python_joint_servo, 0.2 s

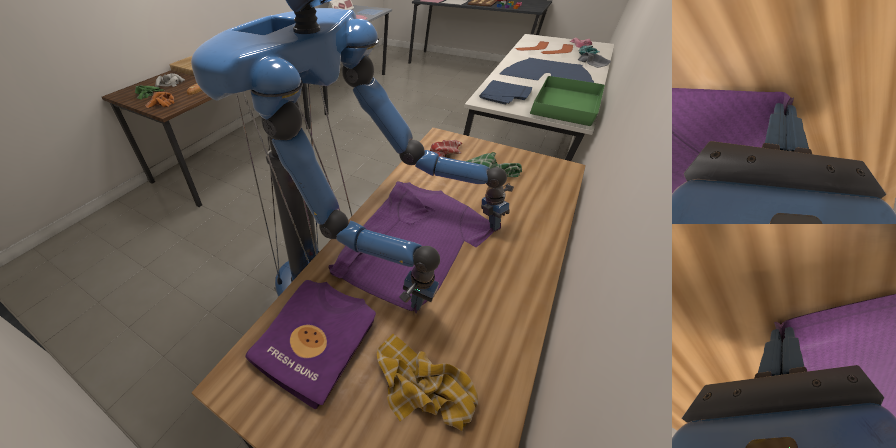R joints 1 21 80 0 -101 -91, 563 -227 828, 0 0 -100, -100 0 0, 6. L joints 6 34 58 1 -77 -128, 683 277 827, 25 1 -97, 82 -53 21, 4. Torso joints 690. Base. Camera 715 -889 1798, -41 60 -68, 84 54 -4
right.servo_j([0.024, 0.361, 1.400, 0.000, -1.757, -1.591])
right.gripper.move(0.006)
left.servo_j([0.109, 0.588, 1.008, 0.019, -1.345, -2.242])
left.gripper.move(0.004)
torso.move(0.690)
base.move(0.000, 0.000, 0.000)

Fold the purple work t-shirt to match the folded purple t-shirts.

right.servo_j([0.022, 0.366, 1.396, 0.000, -1.757, -1.593])
left.servo_j([0.112, 0.589, 1.004, 0.021, -1.337, -2.247])
left.gripper.move(0.000)
